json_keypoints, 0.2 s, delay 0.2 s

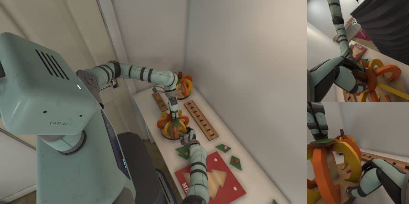R 388 131 30, -35 71 -61, 90 44 0, 27, tips 13 12 105, 13 67 105, 6 37 62. L 358 196 159, -1 1 -100, 11 99 1, 31, tips 12 -17 104, 19 -61 105, 5 -62 105. Base. Camera 132 -233 936, 17 57 -80, 91 -41 -10
{"right": {"points": [429.2, 45.6, 103.0, 366.5, 121.0, 30.0, 408.9, 141.7, 30.1], "thumb": [13.4, 12.0, 104.5], "index": [12.5, 66.6, 105.2], "middle": [5.6, 36.9, 62.0]}, "left": {"points": [359.0, 194.6, 278.9, 361.1, 221.6, 159.2, 355.5, 170.6, 158.6], "thumb": [12.4, -17.5, 104.3], "index": [19.4, -61.2, 105.2], "middle": [4.8, -61.5, 105.3]}, "base": [0.0, 0.0, 0.000]}

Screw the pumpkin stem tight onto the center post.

{"right": {"points": [427.9, 45.9, 98.1, 363.7, 119.9, 24.2, 409.5, 142.1, 24.4], "thumb": [5.6, 10.6, 103.4], "index": [9.9, 69.9, 104.3], "middle": [5.6, 36.9, 61.3]}, "left": {"points": [358.4, 195.3, 277.9, 339.3, 212.8, 158.0, 376.8, 178.7, 157.8], "thumb": [12.4, -18.9, 104.3], "index": [20.2, -60.0, 105.2], "middle": [5.3, -59.6, 105.3]}, "base": [0.1, 0.0, 0.000]}
